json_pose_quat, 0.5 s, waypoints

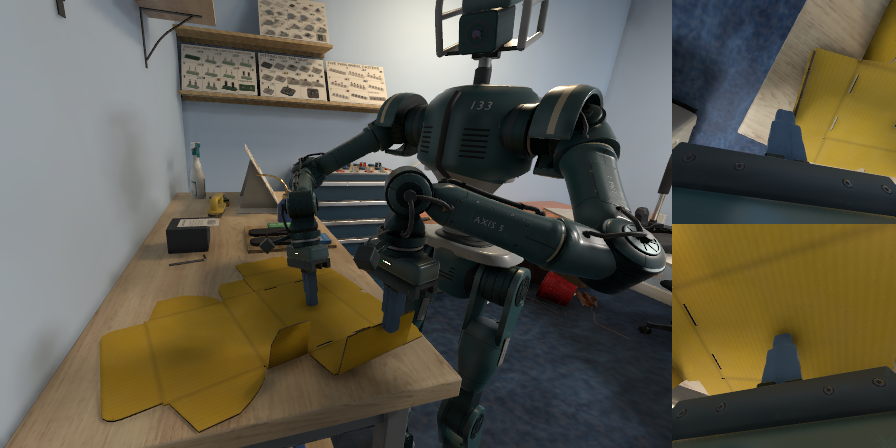R 467 -61 895, 3 28 -96, -6 -96 -28, 0. L 486 178 977, 0 -1 -100, -6 -100 0, 0. Base. Camera 839 460 1267, -61 -74 -29, -78 62 5
{"right": {"position": [0.467, -0.061, 0.895], "rotation": [0.141, -0.989, 0.030, -0.009], "gripper": 0.000}, "left": {"position": [0.486, 0.178, 0.977], "rotation": [0.003, 1.000, -0.028, 0.002], "gripper": 0.000}, "base": [0.000, 0.000, 0.000]}

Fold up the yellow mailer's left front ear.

{"right": {"position": [0.466, -0.060, 0.879], "rotation": [0.140, -0.990, 0.030, -0.006]}, "left": {"position": [0.393, 0.173, 0.939], "rotation": [0.003, 1.000, -0.029, -0.001]}}
